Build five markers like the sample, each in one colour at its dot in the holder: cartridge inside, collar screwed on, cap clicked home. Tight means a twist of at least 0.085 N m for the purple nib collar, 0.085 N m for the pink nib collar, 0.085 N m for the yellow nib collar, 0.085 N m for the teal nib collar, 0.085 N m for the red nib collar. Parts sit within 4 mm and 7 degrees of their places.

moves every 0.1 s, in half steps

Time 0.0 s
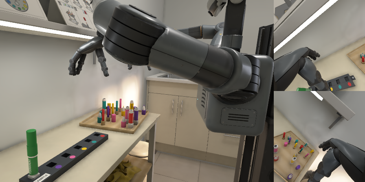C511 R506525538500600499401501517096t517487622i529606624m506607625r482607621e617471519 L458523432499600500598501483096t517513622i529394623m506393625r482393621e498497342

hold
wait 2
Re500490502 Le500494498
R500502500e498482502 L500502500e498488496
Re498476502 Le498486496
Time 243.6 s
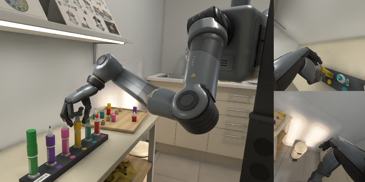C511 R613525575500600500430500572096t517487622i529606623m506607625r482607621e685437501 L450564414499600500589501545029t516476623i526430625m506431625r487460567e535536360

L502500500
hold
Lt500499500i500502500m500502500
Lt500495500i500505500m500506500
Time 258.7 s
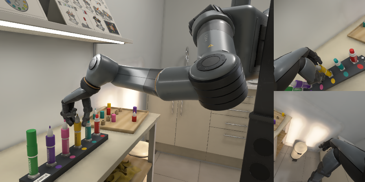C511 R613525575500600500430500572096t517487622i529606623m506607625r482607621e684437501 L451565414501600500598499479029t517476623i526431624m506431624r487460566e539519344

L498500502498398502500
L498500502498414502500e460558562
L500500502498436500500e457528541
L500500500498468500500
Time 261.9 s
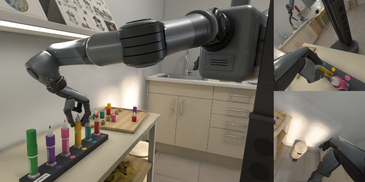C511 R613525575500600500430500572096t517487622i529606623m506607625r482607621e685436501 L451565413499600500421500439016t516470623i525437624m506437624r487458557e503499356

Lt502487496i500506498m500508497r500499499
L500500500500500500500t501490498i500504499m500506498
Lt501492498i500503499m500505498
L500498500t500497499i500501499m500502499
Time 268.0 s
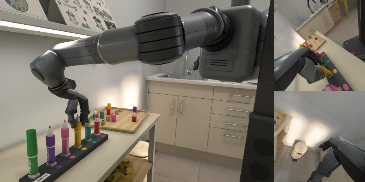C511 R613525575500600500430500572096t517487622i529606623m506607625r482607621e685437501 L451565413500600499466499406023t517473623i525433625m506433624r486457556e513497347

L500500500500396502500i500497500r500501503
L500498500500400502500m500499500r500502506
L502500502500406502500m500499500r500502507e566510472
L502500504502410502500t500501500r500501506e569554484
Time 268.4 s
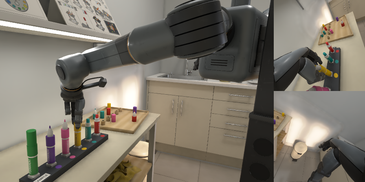C511 R613525575500600500430500572096t517487622i529606623m506607625r482607621e685437501 L451565413500600498539498408028t516475623i526430625m506431624r487459562e527495339

L500500504502412502500r500501504e562570496
L500498502500412504500r500500503
L500498502500406504500
L498500504500398502500
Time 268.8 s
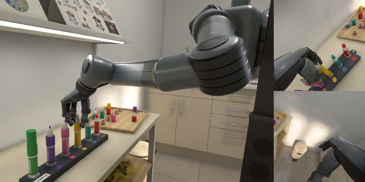C511 R613525575500600500430500572096t517487622i529606623m506607625r482607621e685437501 L451565413500600499588500453029t516476623i526430625m506430625r487460566e539511340

L498500504498394502500
L498500504498394502500
L498500502498406502500
L500500502498424500500e459542551
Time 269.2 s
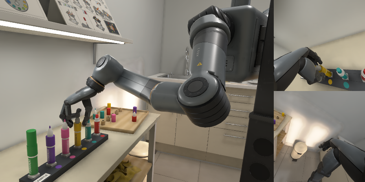C511 R613525575500600500430500572096t517487622i529606623m506607625r482607621e685437501 L451565414499600500596500528029t516476623i526430625m506430625r487459566e536530353

L500500502498456500500
L500498500498484500500
hold
hold
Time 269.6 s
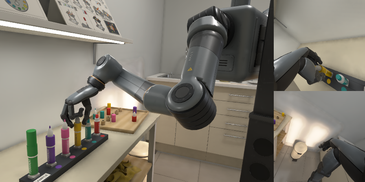C511 R613525575500600500430500572096t517487622i529606623m506607625r482607621e685437501 L451565414499600500589501546029t516476623i526430625m506430625r487459566e532532357

L500502500t500498500i500503500m500502500
L498504500t500496500i499506500m500505500
Lt500496500
Lt500496500i499506500m500505500
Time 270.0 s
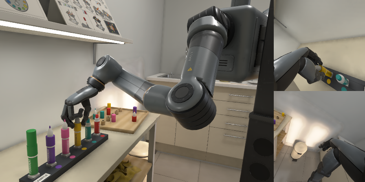C511 R613525575500600500430500572096t517487622i529606623m506607625r482607621e685437501 L450565414500600499589501546022t516473623i525435625m506434625r487459566e532532357

Lt500496500i499506500m500505500
L500500500500506500500t500501500i500501499m500505500
L500500500500530500500t501493498i500504498m500502498e514474471
L502500498500558500500t502480493i499510496m500507496r500500498
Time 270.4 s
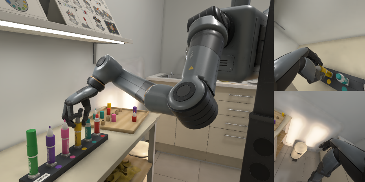C511 R613525575500600500430500572096t517487622i529606623m506607625r482607621e685436501 L450565414500600499593501538019t516473624i525438624m506438625r487459566e533530355

L502500498500580500500t504468488i499515495m500512494r500500497
L502500498500592500500t504468487i499517494m500514494
L502500500502596500500r500500497
L502500500502598498500t503470488m500515493r500500497
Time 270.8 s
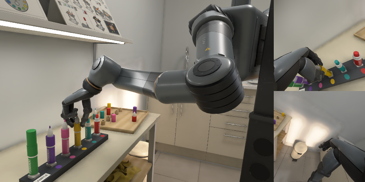C511 R613525575500600500430500572096t517487622i529606623m506607625r482607621e685436501 L451565414500600499596500473015t517470623i525438624m506437624r487459563e539516343

L500500500502594498500e474396460
L500500498502588500500r500500497
L500500498500580500500e462440494
L500500498500570500500e468478506
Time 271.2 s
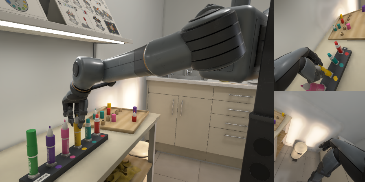C511 R613525575500600500430500572096t517487622i529606623m506607625r482607621e685437501 L451566414499600499560499420015t517470623i525439624m506437624r487459560e532498338

L500500500502546498500r500499498
L500500500502518498500
hold
Lr500499499
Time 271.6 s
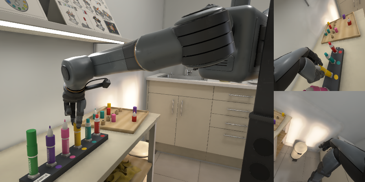C511 R613525575500600500430500572096t517487622i529606623m506607625r482607621e685437501 L451566414499600500542500409015t517470623i525439624m506437624r487458558e529497339

L500500500500502500500
L500500500500508500500
L500500500500518500500
L500500500500524500500
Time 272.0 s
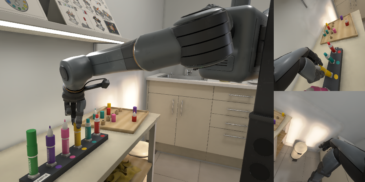C511 R613525575500600500430500572096t517487622i529606623m506607625r482607621e685437501 L451566414499600500536500407015t517470623i525439624m506437624r486458557e528497339

L500500500500528500500
L500500500500528500500
L500500500498524500500
L500500500498514500500
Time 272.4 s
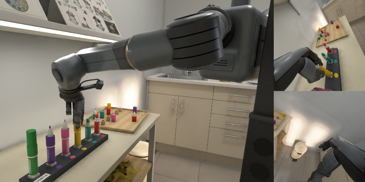C511 R613525575500600500430500572096t517487622i529606623m506607625r482607621e685437501 L451566413499600500517500402015t518470623i525439624m506438624r486458557e525498341

hold
hold
L500500500500510498500
L500500500500518498500t501470487
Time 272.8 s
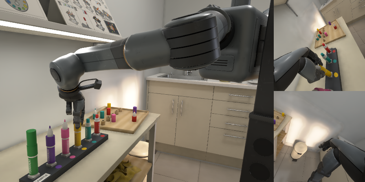C511 R613525575500600500430500572096t517487622i529606623m506607625r482607621e685437501 L451566413499600499513499401015t518470623i525438624m506438624r486458557e524499341

L498500500500514500500
hold
hold
L502500500500510500500
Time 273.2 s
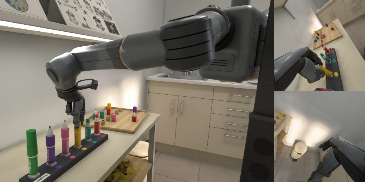C511 R613525575500600500430500572096t517487622i529606623m506607625r482607621e685437501 L451566413499600499507499400015t518470623i525438625m506438624r486458557e523499342

L500500500500518500500e486498507
L500500500500514500500
hold
Lt500470488
